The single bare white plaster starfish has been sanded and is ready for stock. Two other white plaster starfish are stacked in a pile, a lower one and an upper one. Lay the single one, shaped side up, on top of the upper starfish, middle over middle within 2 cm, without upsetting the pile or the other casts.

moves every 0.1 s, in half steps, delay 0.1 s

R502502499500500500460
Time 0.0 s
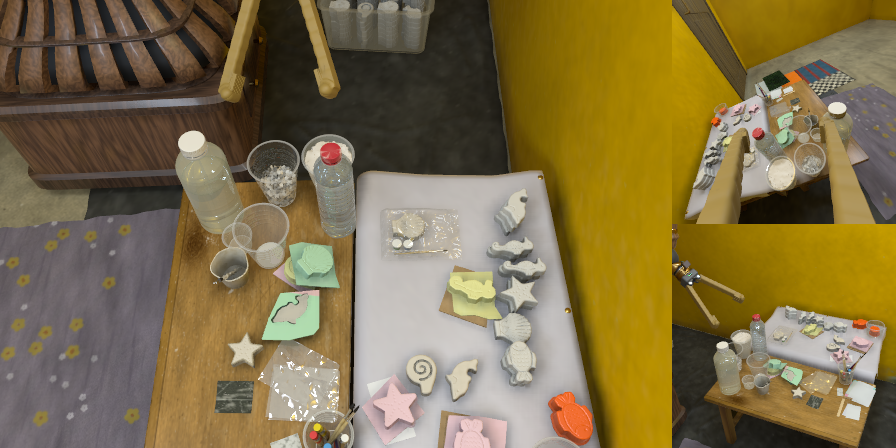C559 R465680417497557418403517516140

R500494492500500500460
R496482480503500501460
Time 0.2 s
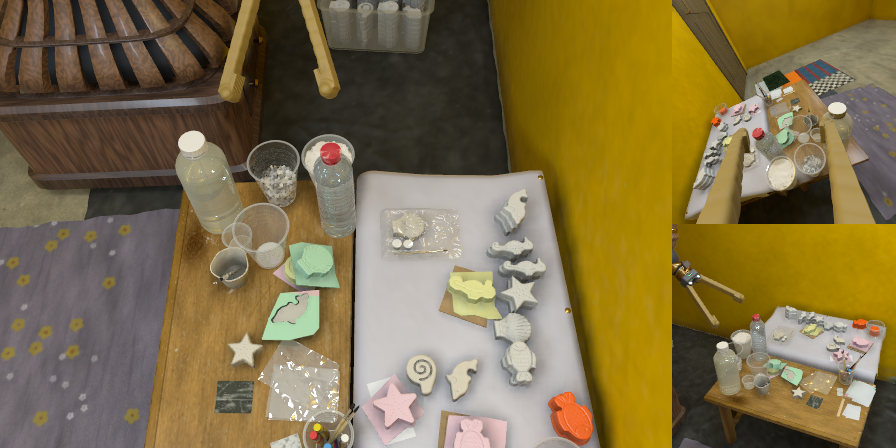C559 R465680417497557418403518516140

R493468463504498501500
R487456445505498503500
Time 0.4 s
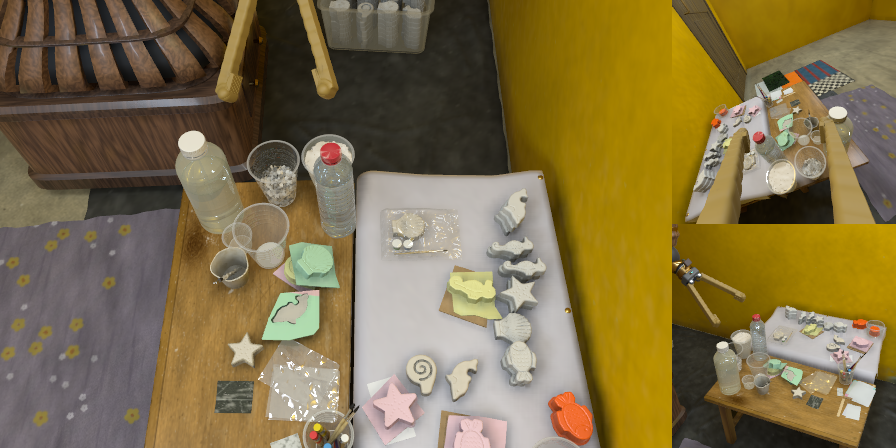C559 R465677415497558418403517516137

R482448428507498502460
R480446416509496503460
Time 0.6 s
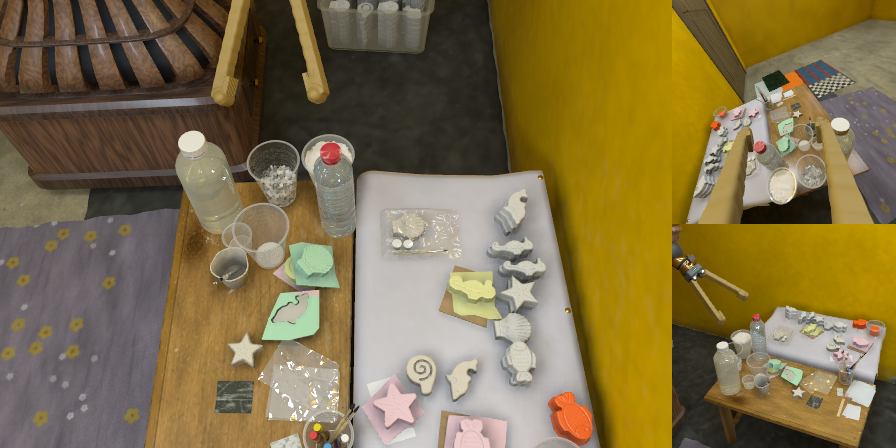C559 R463672408497559419402516516121

R477454407512496505460
R476464403512496505464
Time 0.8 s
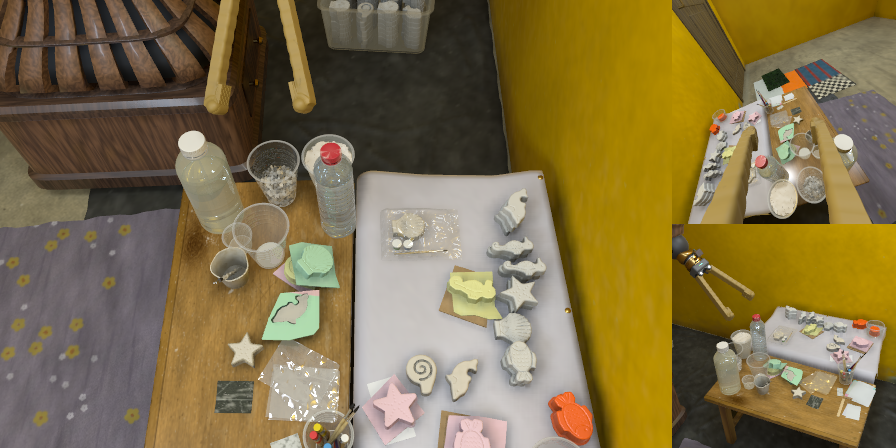C559 R461666398497562422402514515103

R475480399514494504500
R474496395514494504500
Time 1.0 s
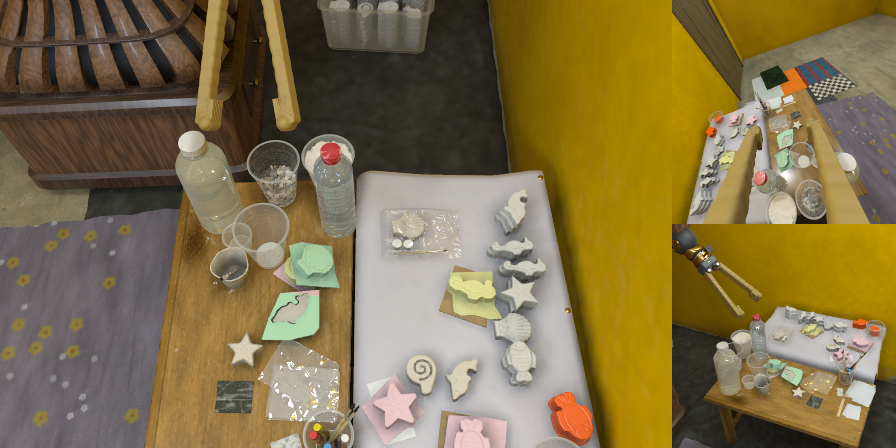C559 R458662388497566425402511514085

R474516397514496504500
R476536403514496504500
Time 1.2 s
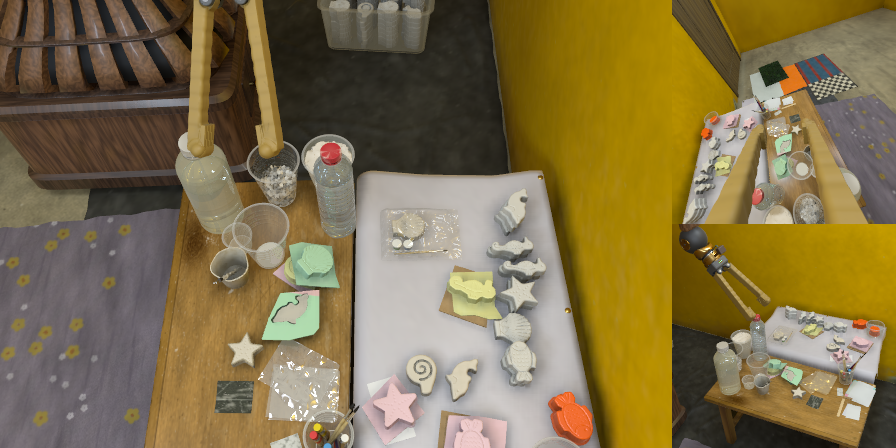C559 R455662376497570429401509512072

R477556411514494504500
R479572419512494505500
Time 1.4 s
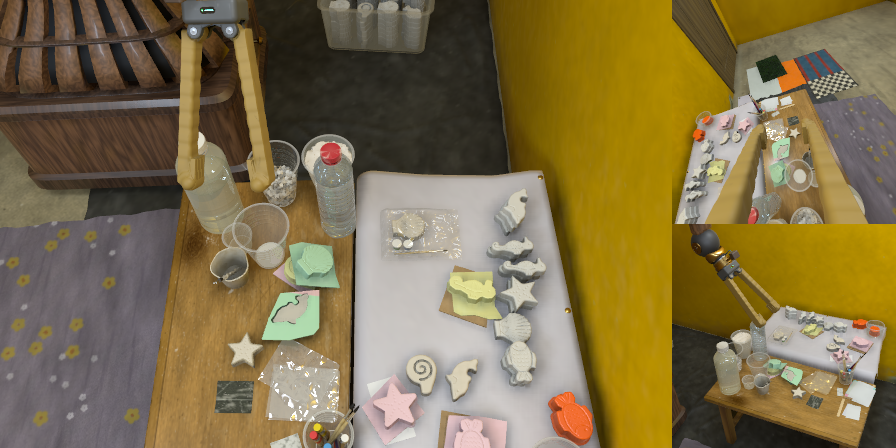C559 R452667366497574433401507511072

R483586430512496505500
R488594441512496505500
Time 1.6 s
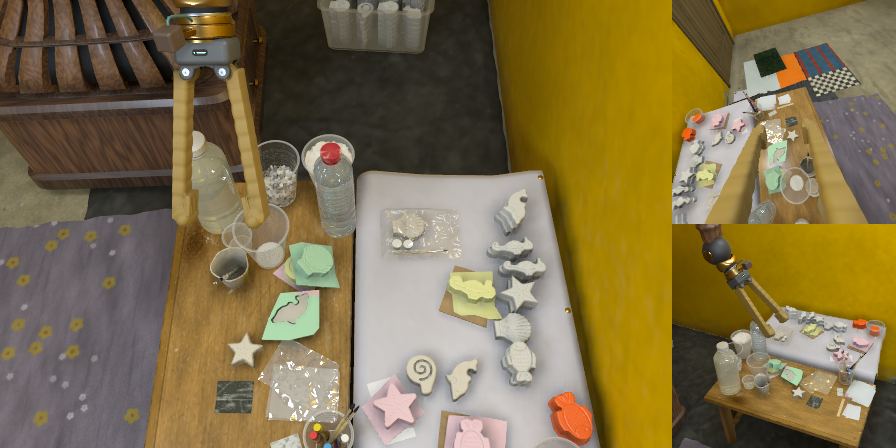C559 R450675357497577437401504510072

R489600451511496503500
R491604459509496503500
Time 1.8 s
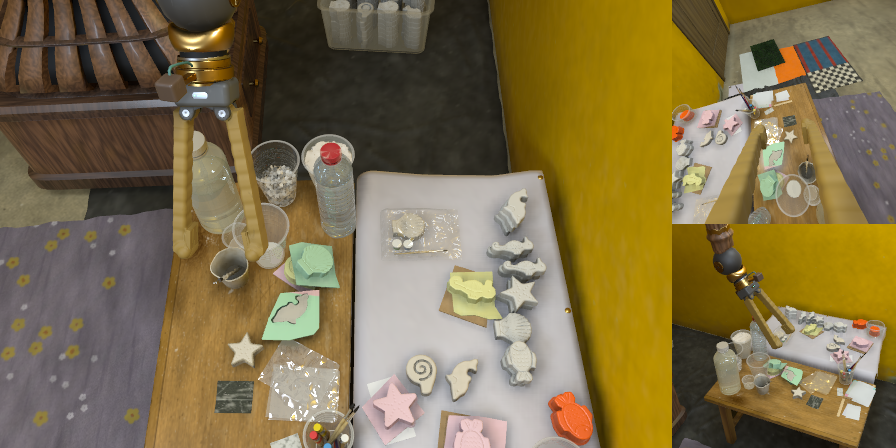C559 R449685351497580441400502508072

R494608466507496502500
R496610474505498503500
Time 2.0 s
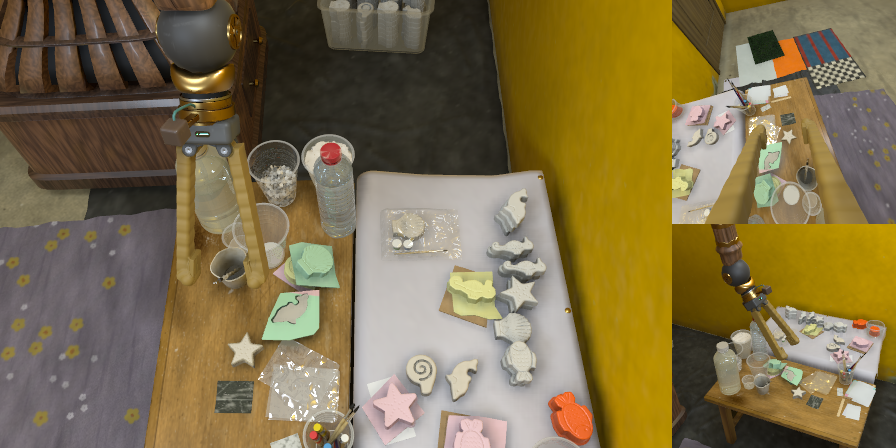C559 R448696347496582444400501507072

R496602480
R498588486
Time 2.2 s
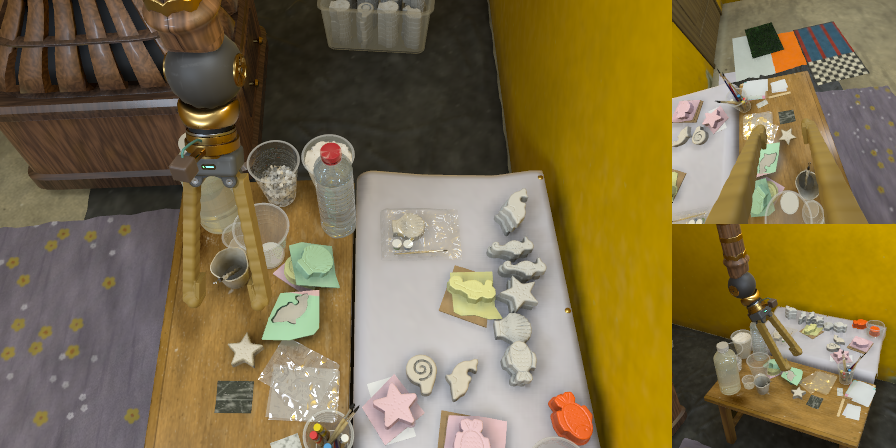C559 R447708345496584445400499507072

R500570492
R501554496
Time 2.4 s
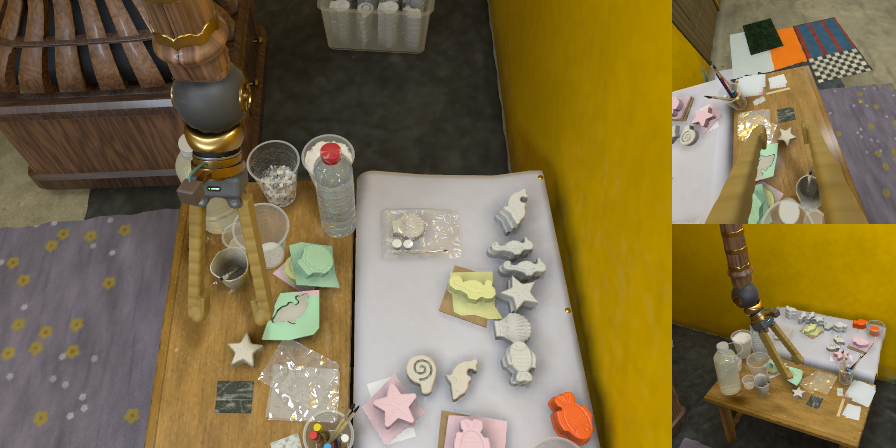C559 R447716343496583445400499507072

R501536497
R501522497
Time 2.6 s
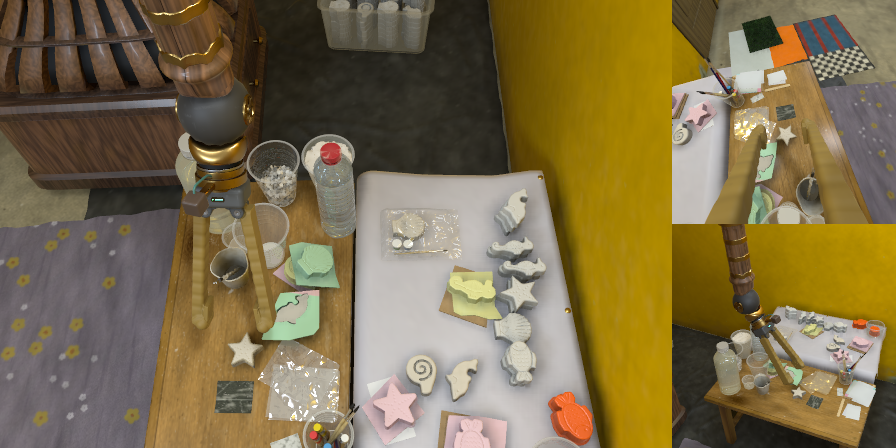C559 R447721343496583445400500507072

R502512499
hold
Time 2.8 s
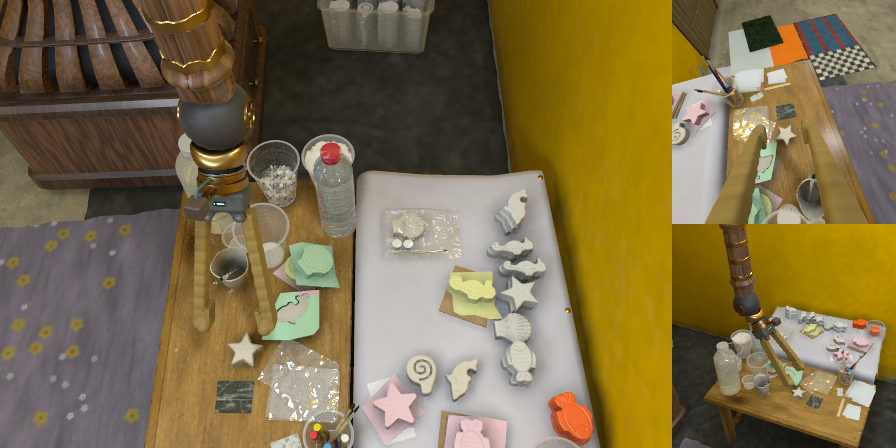C559 R447723343496583445400500507072

hold
hold
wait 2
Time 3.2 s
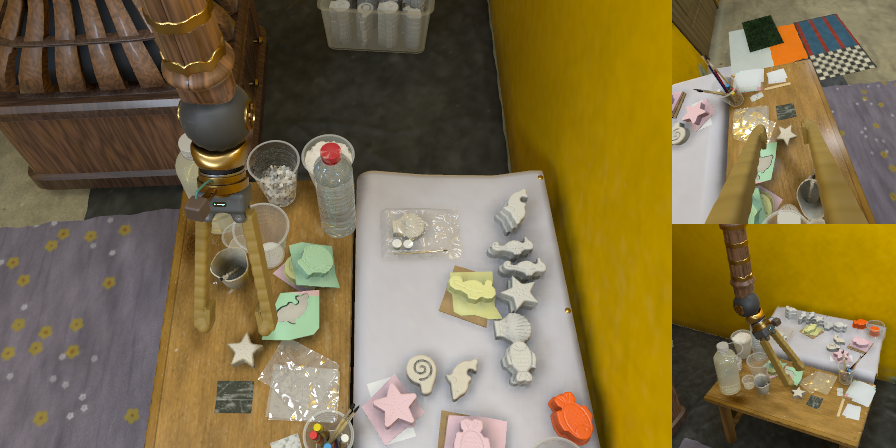C559 R447723343496583445400500507072

R502504499
hold
hold
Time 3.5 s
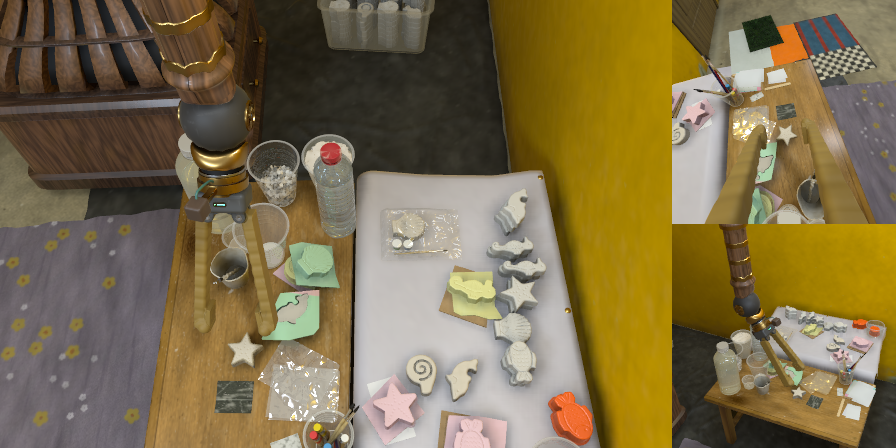C559 R447723343496583445400500507072

R499504498500500500486
R499514490
R500528479
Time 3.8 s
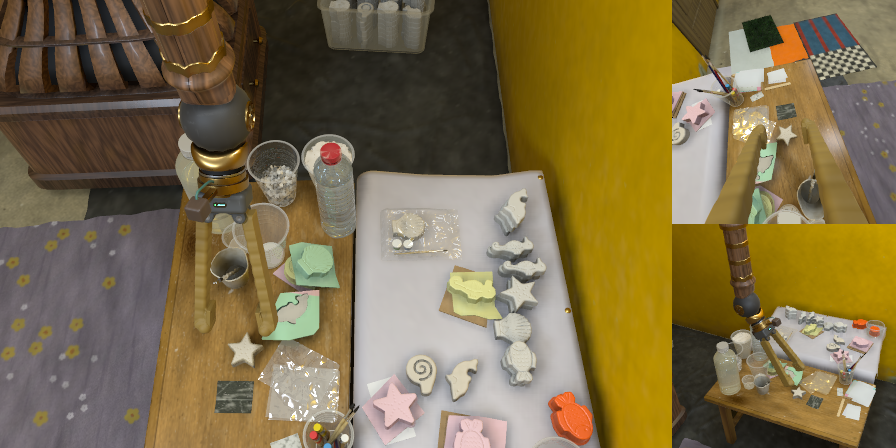C559 R447723342496583445400500507072

R499542471502498499500
R498550465
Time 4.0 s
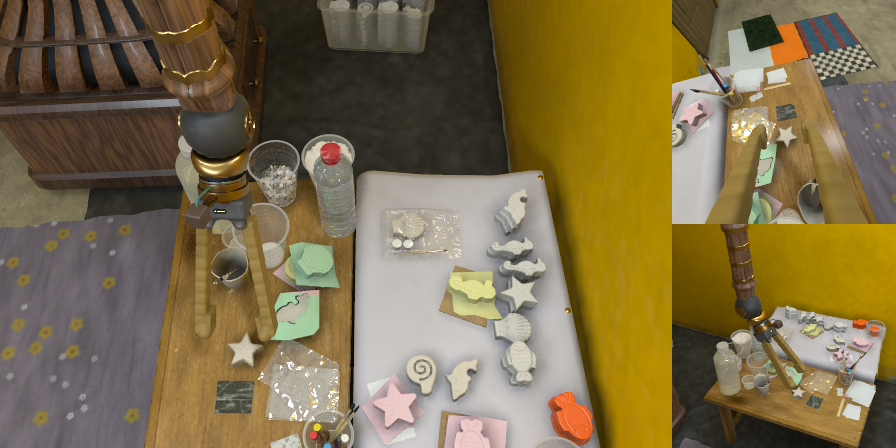C559 R447726340496583445400500507068

R497556470
R500554479
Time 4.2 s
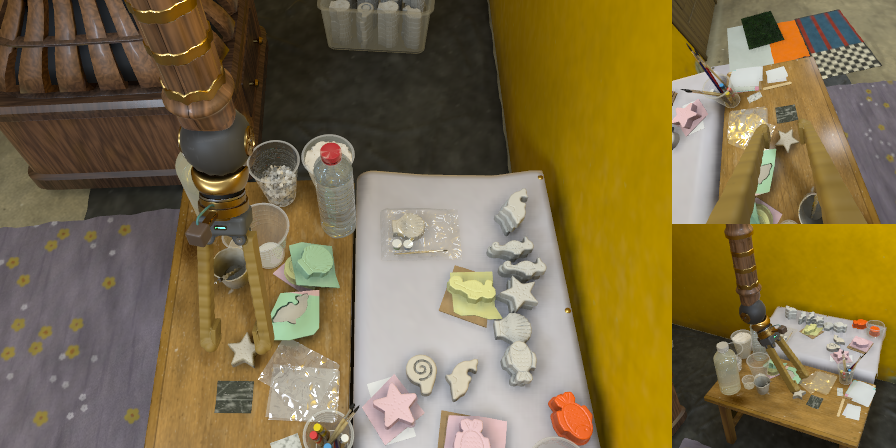C559 R446731337497584446400500506058

R501548489
R501538496497500499469
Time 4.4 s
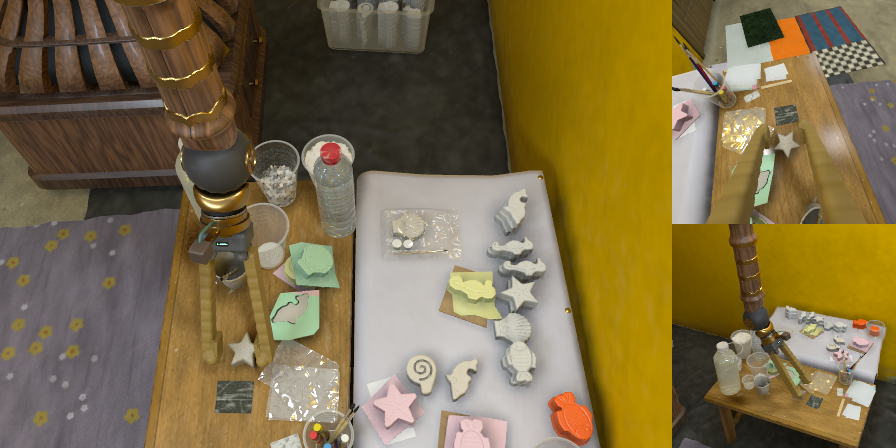C559 R446737334497584446400500506058

R500528500
R500516500500500500500
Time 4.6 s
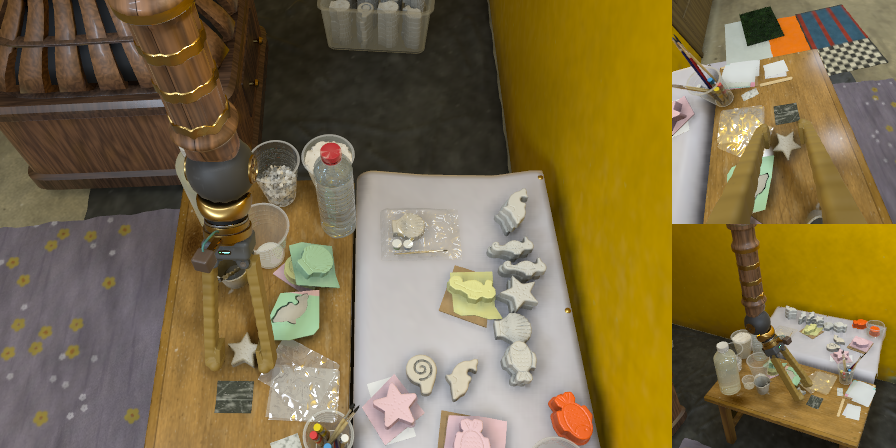C559 R446741334497584445400500506058

R502508499
hold
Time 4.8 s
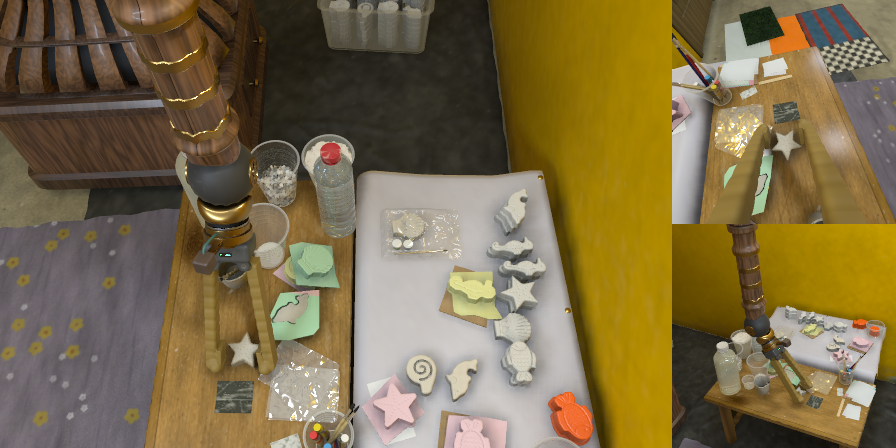C559 R446742334497584445400500506058

hold
hold
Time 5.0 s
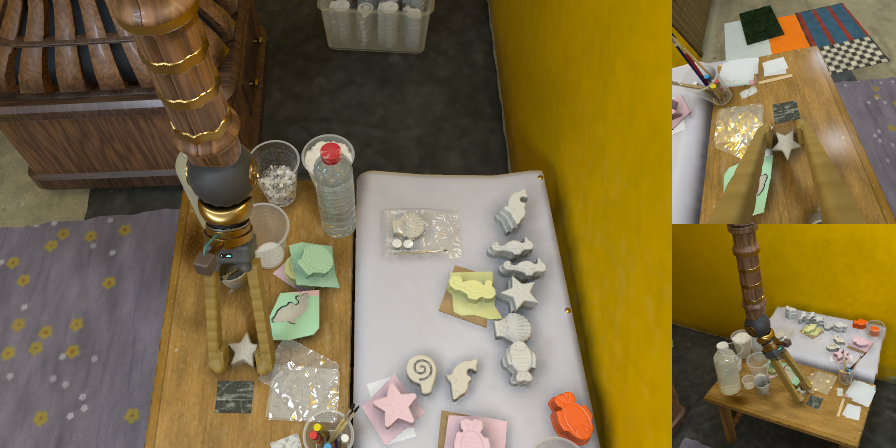C559 R446742334497584445400500506046

hold
hold
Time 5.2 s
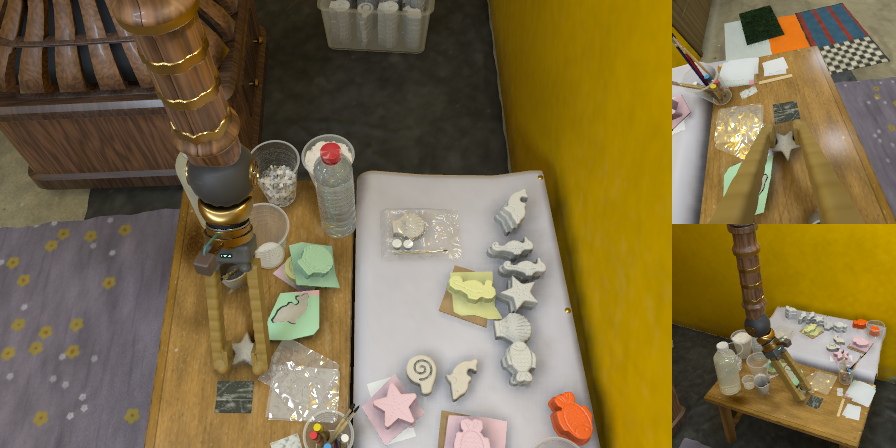C559 R446742334497584445400500506035

hold
hold
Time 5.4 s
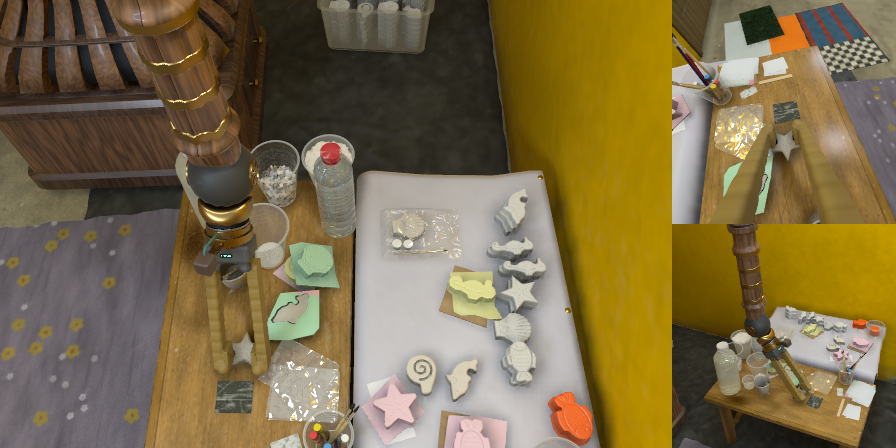C559 R446742334497584445400500506034

R500504500500500500490
hold
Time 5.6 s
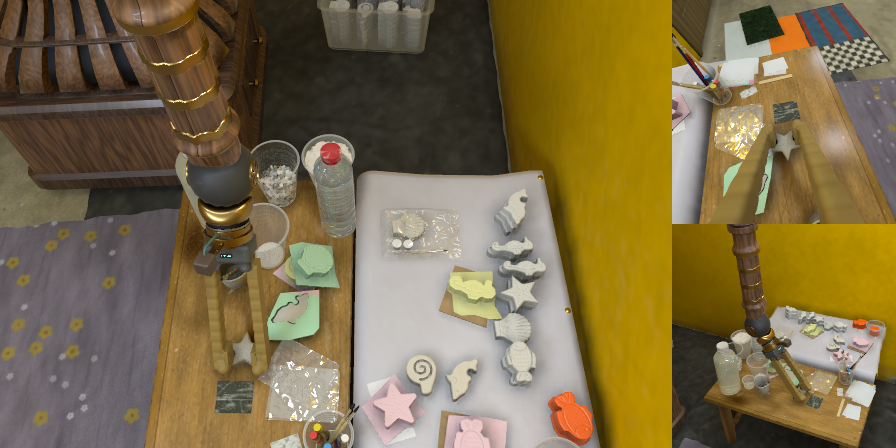C559 R446742334497584445400500506034

hold
R502492499
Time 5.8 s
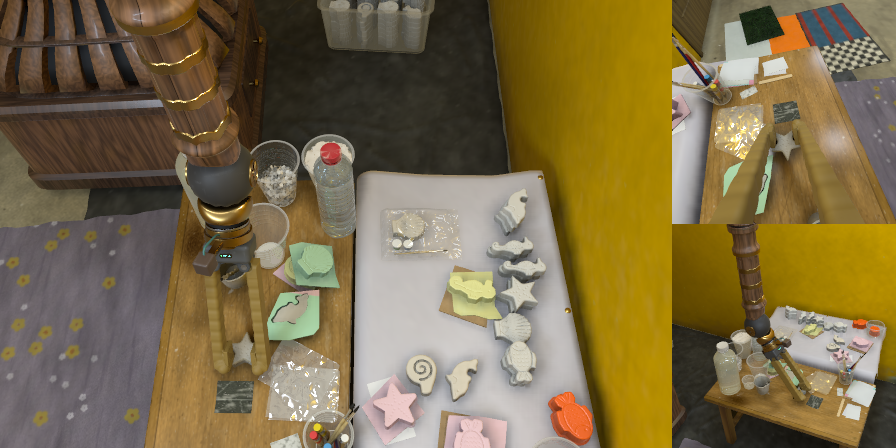C559 R446742334497584445400500506034

R504480499
R515464493
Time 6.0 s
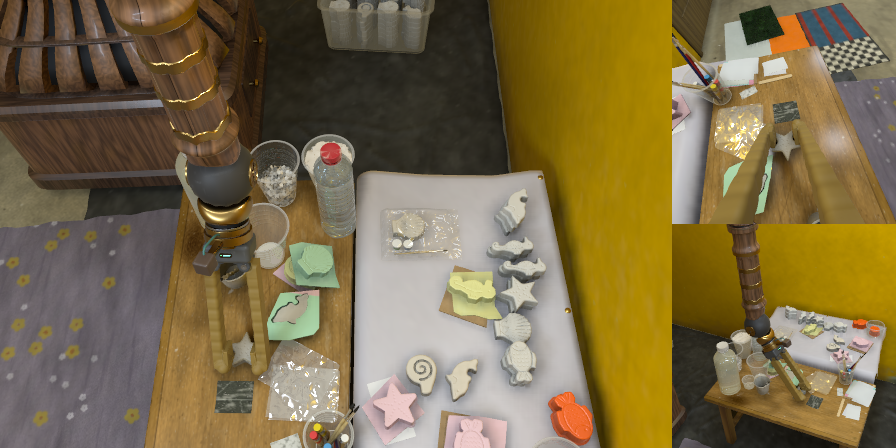C559 R446741334497584445400500506033

R529456491
R555458489500498500500
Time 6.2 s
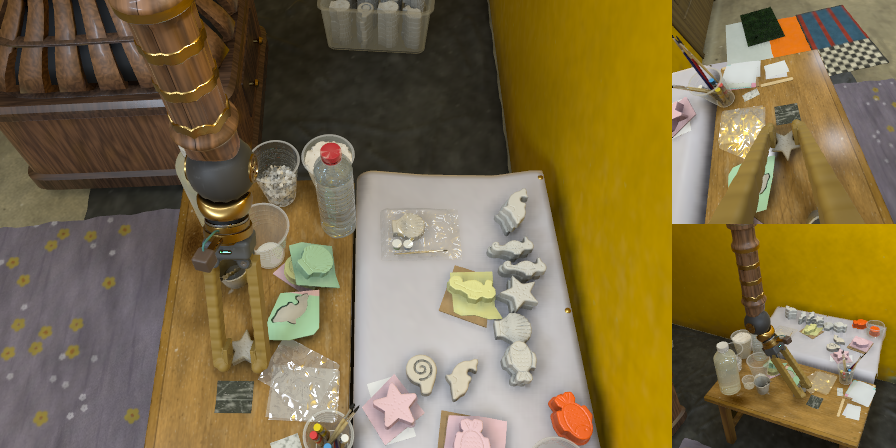C559 R447738333497584445400500506033

R579468492500496500500
R596474498500494500500
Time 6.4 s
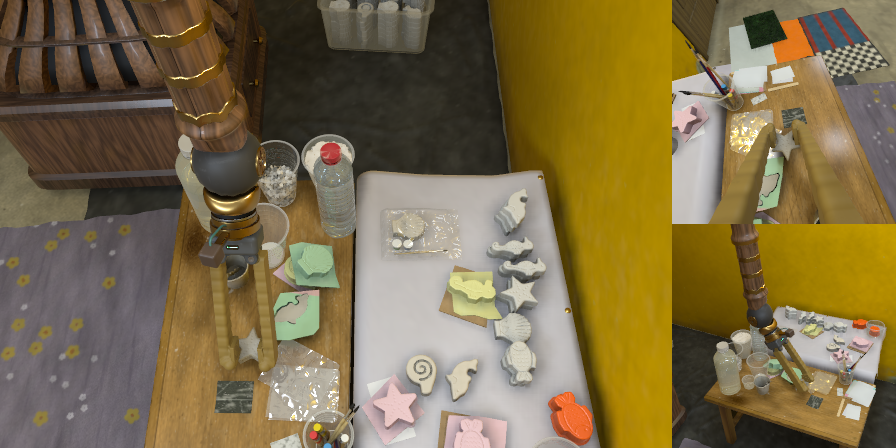C559 R453733332498584445400501505033

R604476505500492500500
R604480512500490500500
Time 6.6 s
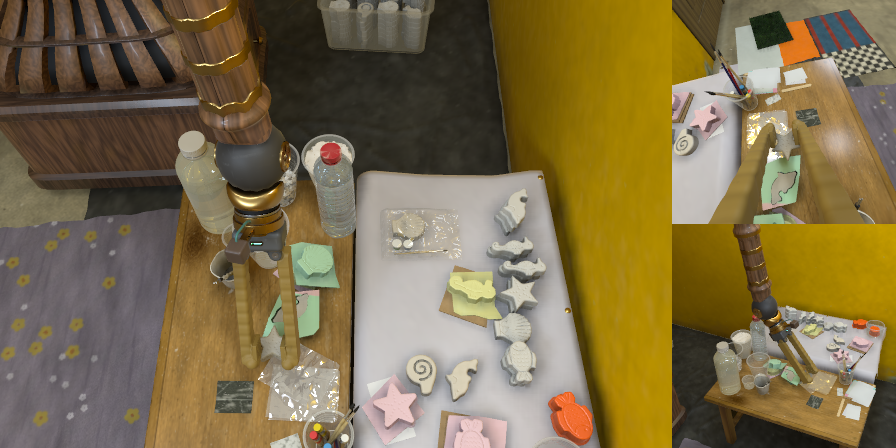C559 R463730332498584445400500503033

R603480516500488500500
R605482520499486498500
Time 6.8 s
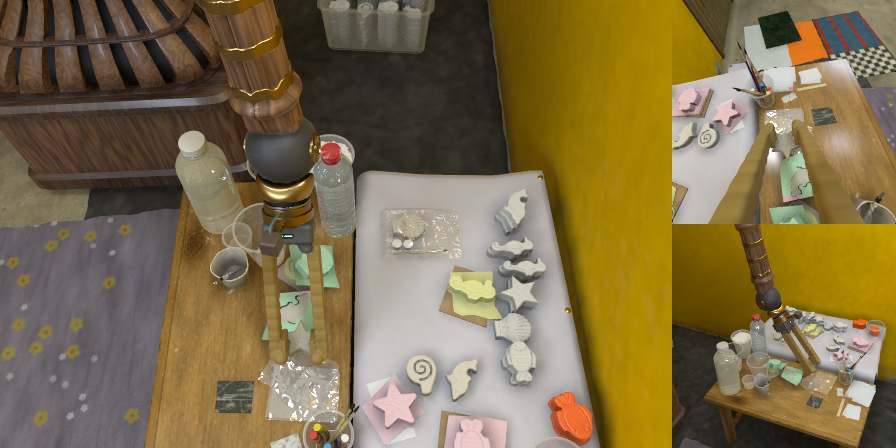C559 R474728333500584445400500500033

R604482526499486498500
R601482529500486500500
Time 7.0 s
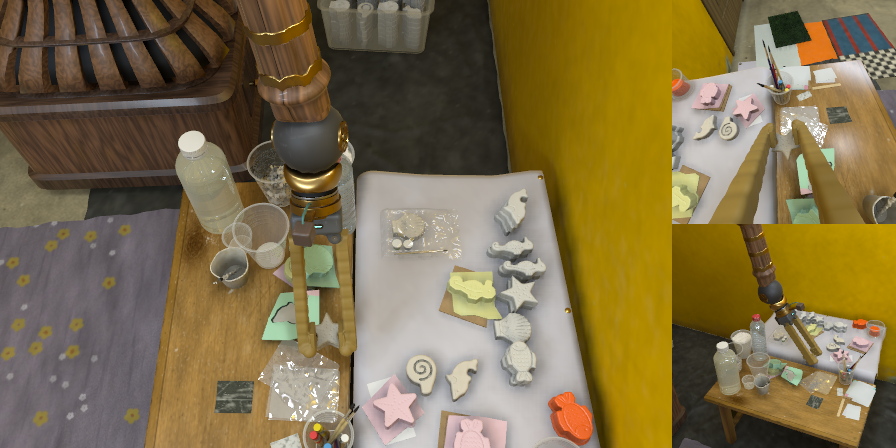C559 R485725335502584445400500495033

R600482534500486500500
R599486536499486498500
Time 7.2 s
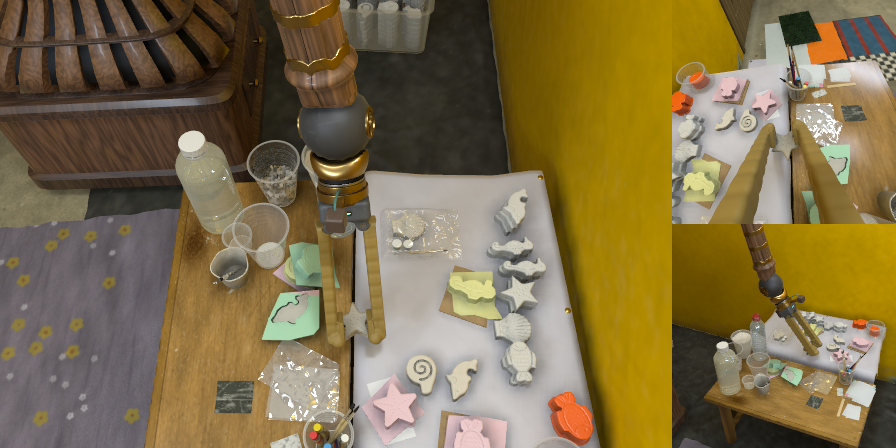C559 R496723339505583445400499491033

R600488538499486498500
R598488541502486499500
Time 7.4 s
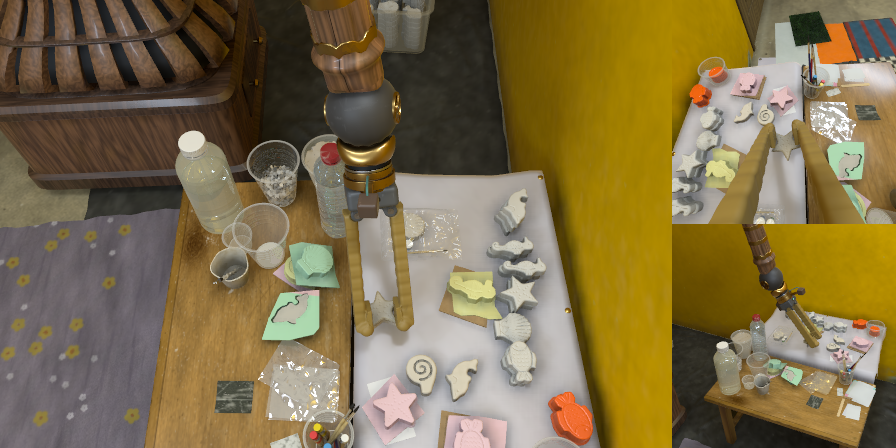C559 R506721343508583445401500486033

R600488545502486499500
R596490546500488500500
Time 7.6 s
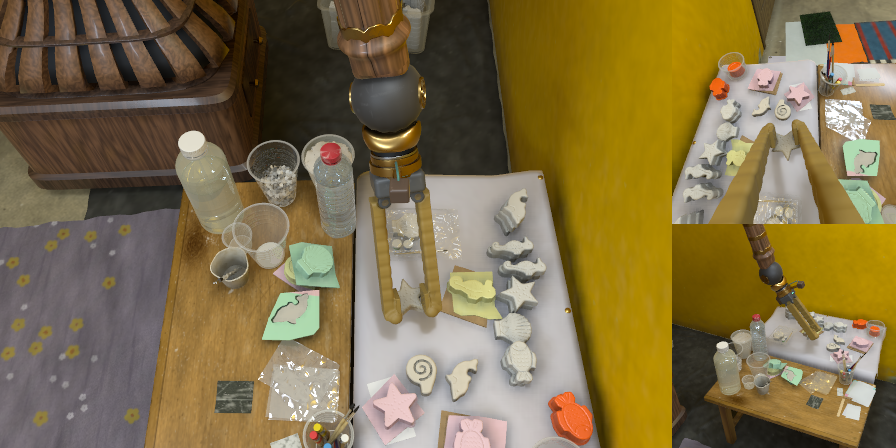C559 R517720347510583446402499481033

R594492548499488498500
R595492550499490498500
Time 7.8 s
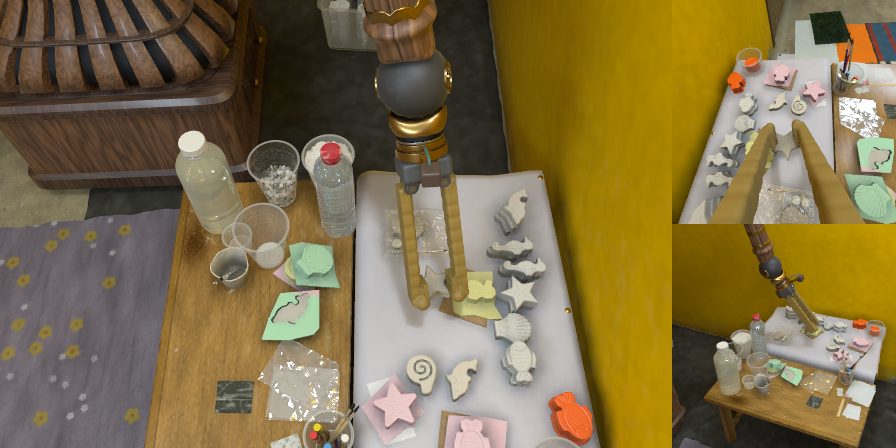C559 R527718352512583446403499477033

R593494551502492499500
R581496546
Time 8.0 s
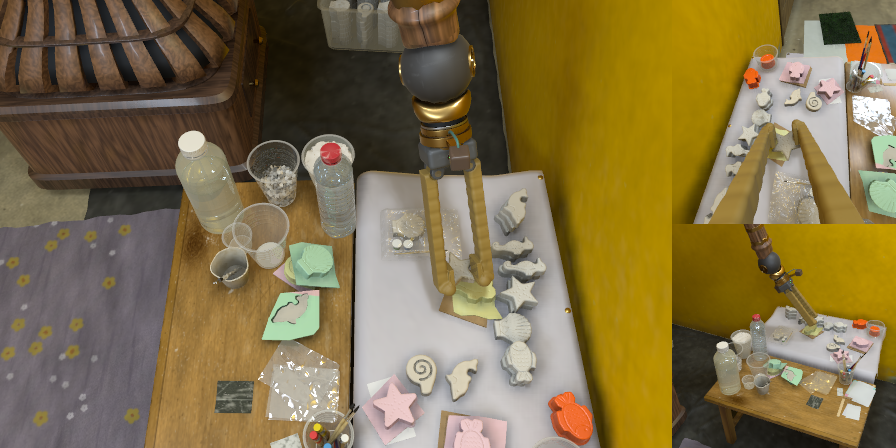C559 R539717359515583447404499472033

R569498539
R552500532499498498500
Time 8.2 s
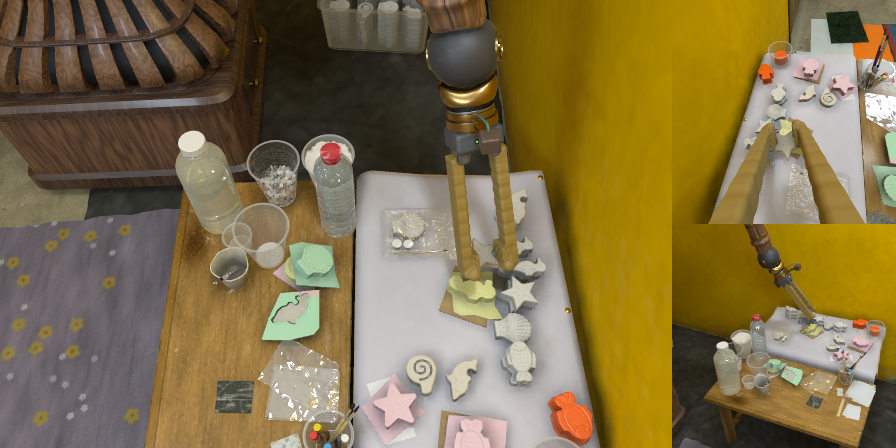C559 R546716363515584447404499472033

R538500522
R525502513
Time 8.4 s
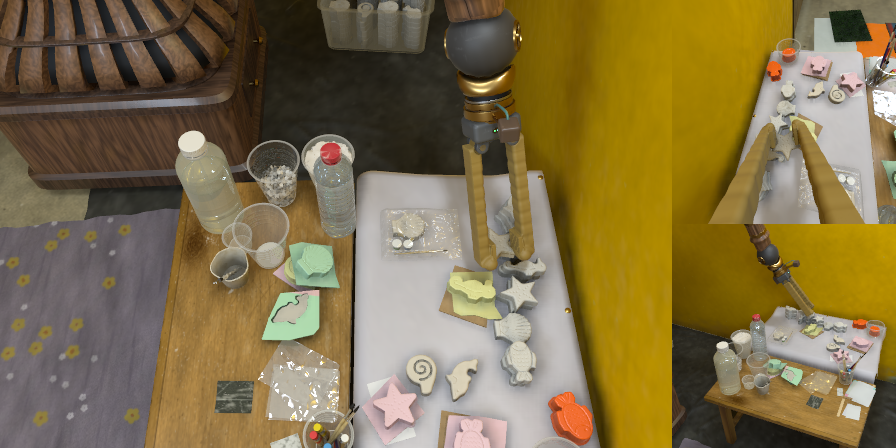C559 R551716367515583447404500471033

R515502508
hold
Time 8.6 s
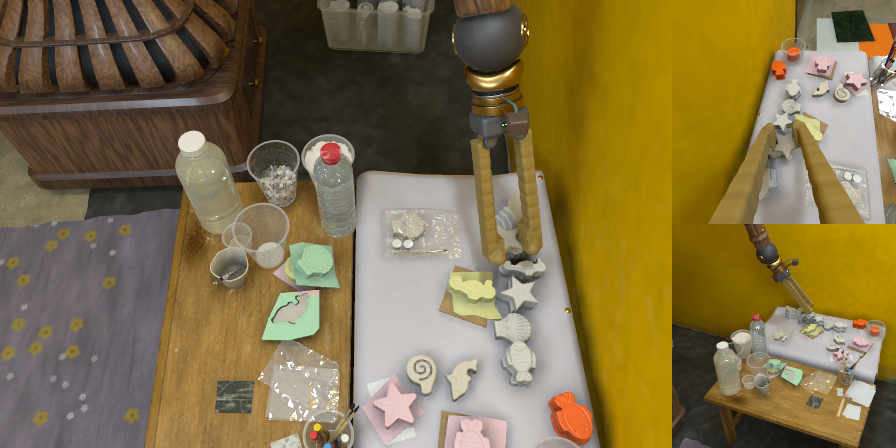C559 R554716368516583447404500471033

hold
hold
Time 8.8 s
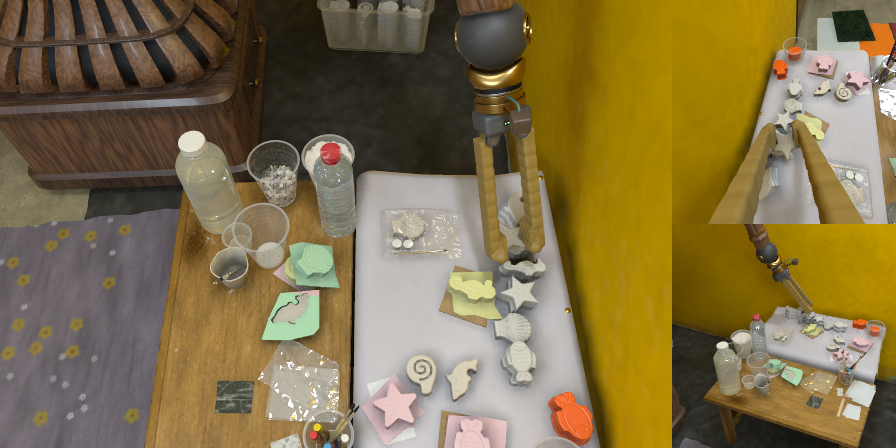C559 R555716369516583447404500471033

R507508483
R512512465
